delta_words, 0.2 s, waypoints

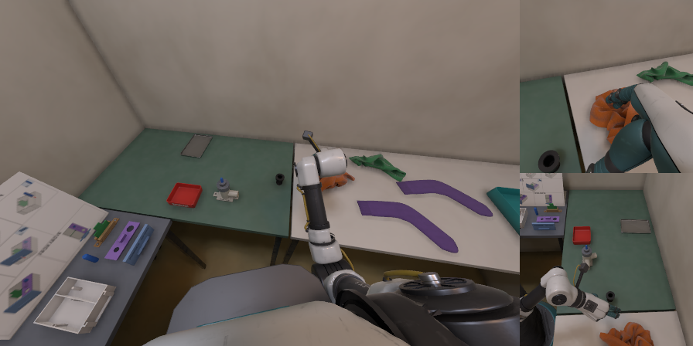R 196 511 478, -34 87 36, 73 0 68, 96, tips 15 -12 123, 23 106 124, 6 106 125, -10 40 67, -21 38 62. Base. Camera 719, 0 77 64, 100 0 0

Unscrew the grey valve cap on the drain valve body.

R right 1 down 1 away 1t500500500i500500500m500500500r500500499l501500498 B497505516
